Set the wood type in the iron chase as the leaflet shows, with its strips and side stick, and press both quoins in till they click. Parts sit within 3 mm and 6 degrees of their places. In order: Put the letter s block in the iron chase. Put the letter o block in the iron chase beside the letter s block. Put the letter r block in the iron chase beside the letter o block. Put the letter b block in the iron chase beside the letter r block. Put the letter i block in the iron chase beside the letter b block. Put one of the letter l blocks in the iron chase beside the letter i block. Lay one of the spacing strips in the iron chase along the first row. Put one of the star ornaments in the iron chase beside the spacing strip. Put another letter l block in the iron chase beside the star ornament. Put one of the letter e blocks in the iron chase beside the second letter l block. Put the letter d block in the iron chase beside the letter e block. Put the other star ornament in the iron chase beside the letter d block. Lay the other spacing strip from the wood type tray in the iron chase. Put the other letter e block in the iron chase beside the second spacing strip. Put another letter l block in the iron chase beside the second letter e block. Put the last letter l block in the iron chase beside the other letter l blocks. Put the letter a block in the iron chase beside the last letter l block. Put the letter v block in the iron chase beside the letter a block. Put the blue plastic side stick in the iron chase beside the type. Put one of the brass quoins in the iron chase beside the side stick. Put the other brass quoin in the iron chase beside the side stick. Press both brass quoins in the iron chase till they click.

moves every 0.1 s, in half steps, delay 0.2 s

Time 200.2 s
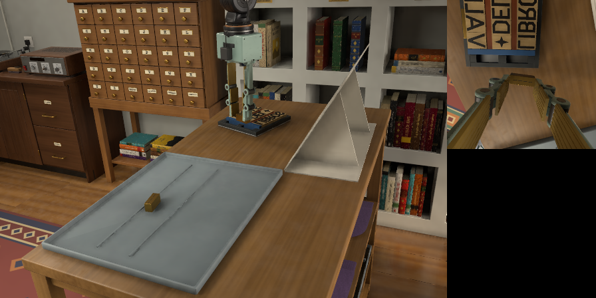C524 R506609575498600498566500425049e424450536

R507516513
R504508500
hold
R500500498
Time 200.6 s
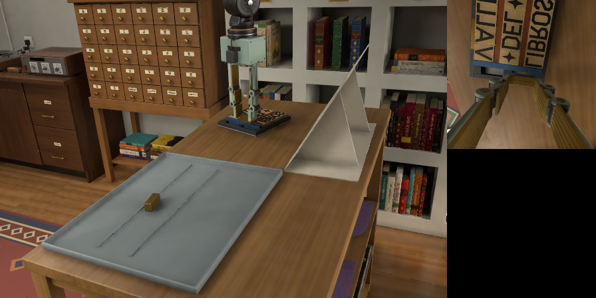C524 R509613582499600499572500431049e425457540

hold
hold
R500506502493500493500
R500514504487500487500
R499516506489500489500
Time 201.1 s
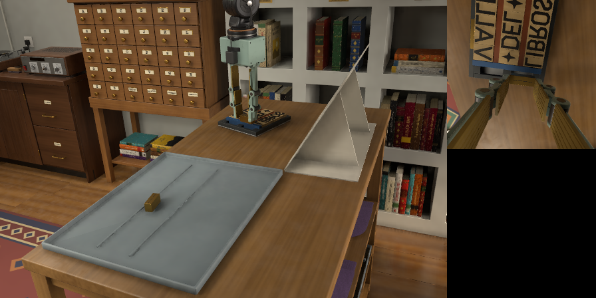C524 R509613581500600500572500430049e425456540

R502512504
R502510502
R502508502
R500506504
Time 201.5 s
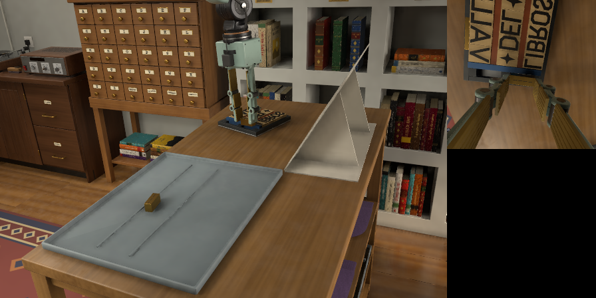C524 R509616582506600494572491431049e423457544

R500504504
R500508502
R502508500504500500500
R502510498508500505500
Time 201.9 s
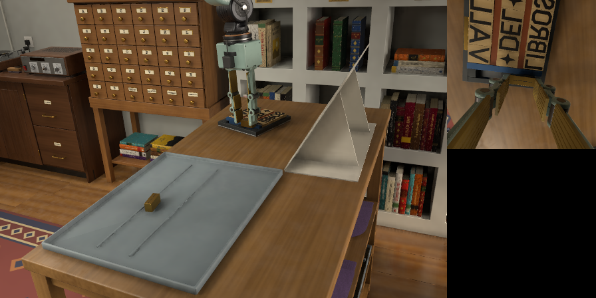C524 R509617582505600494572492431049e424458545

R504510498509500509500
R504510498509500509500
R502508498
R502502500504500500500
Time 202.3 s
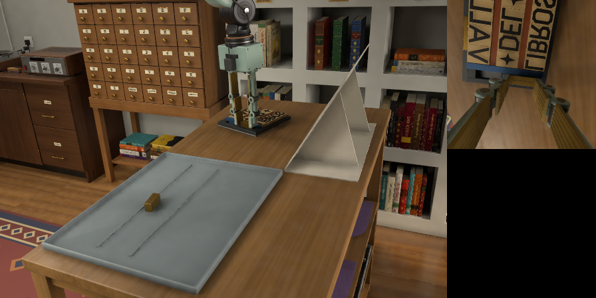C524 R509619582502600497572496431049e426460543

hold
hold
R502498500500500500514
R502498500500500500506
hold
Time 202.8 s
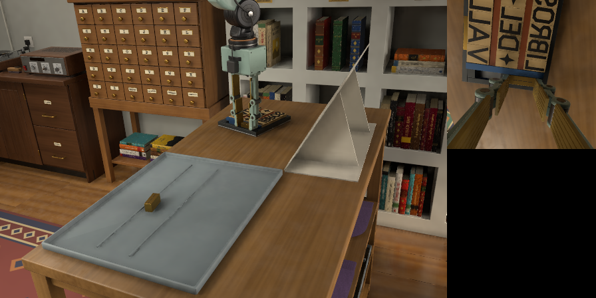C524 R510620582500600500572500431049e427461541

R498500500
hold
hold
hold
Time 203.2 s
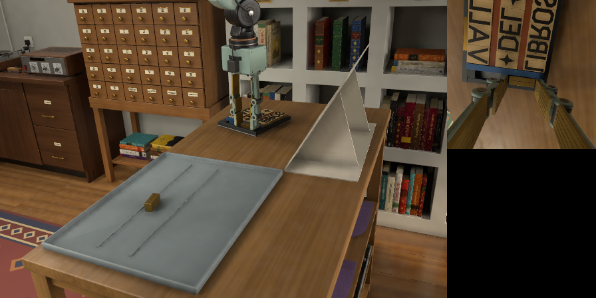C524 R510620582500600500572500431056e427461541

hold
R500494500
R500482500
R498470498
R493466485500504500500
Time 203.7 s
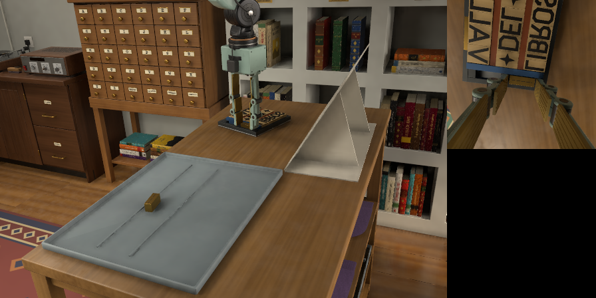C524 R510619582500600500572500431056e427461541

R483470468500510500510
R464476436500518500500
R450480411500524500500
R439484394500528502500
